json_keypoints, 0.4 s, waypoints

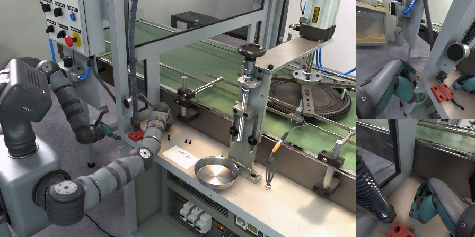R 626 112 -2, -10 46 -88, 98 21 0, 10, tips 17 29 106, 18 65 107, 6 44 74, -10 41 66, -22 39 59. L 442 149 36, 76 -6 -65, -11 -99 -4, 41, tips 15 -8 124, 15 -85 125, 6 -43 74, -10 -40 66, -22 -39 60. Camera -203 -817 795, 62 59 -52, 70 -71 2
{"right": {"points": [637.3, 55.9, 103.1, 611.0, 108.6, -2.5, 640.2, 114.8, -2.5], "thumb": [17.3, 29.3, 106.2], "index": [17.8, 64.6, 107.3], "middle": [6.2, 43.8, 74.5], "ring": [-9.8, 40.6, 65.9], "little": [-21.5, 38.8, 59.4]}, "left": {"points": [351.2, 156.1, 114.3, 438.5, 118.7, 34.9, 445.3, 179.4, 37.3], "thumb": [14.9, -8.2, 124.3], "index": [15.4, -85.2, 125.0], "middle": [6.4, -43.4, 74.1], "ring": [-9.8, -40.0, 66.3], "little": [-21.5, -38.9, 59.6]}}

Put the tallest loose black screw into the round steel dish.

{"right": {"points": [638.1, 55.2, 101.9, 615.0, 108.6, -3.7, 637.8, 113.4, -3.6], "thumb": [17.3, 34.3, 106.2], "index": [17.8, 60.5, 107.4], "middle": [6.5, 43.8, 74.3], "ring": [-9.8, 40.7, 65.9], "little": [-21.2, 39.6, 59.8]}, "left": {"points": [351.1, 156.0, 114.3, 438.5, 118.8, 34.9, 445.2, 179.2, 37.2], "thumb": [15.0, -8.1, 124.3], "index": [15.5, -85.4, 125.0], "middle": [6.1, -43.6, 75.0], "ring": [-9.9, -40.8, 65.8], "little": [-21.4, -38.9, 60.3]}}
